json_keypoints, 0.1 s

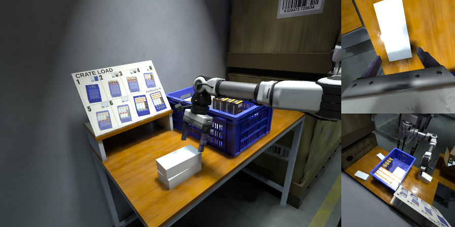R 568 474 942, 3 31 -95, 100 -10 0, 96. Base. Camera 117 889 1327, 75 -54 -39, -61 -79 -9
{"arm": {"points": [564.8, 437.2, 1056.6, 510.5, 479.6, 942.5, 625.8, 468.5, 942.4]}, "base": [0.0, 0.0, 0.000]}

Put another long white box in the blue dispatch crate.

{"arm": {"points": [566.0, 441.6, 1039.8, 511.7, 484.0, 925.7, 627.1, 472.9, 925.6]}}
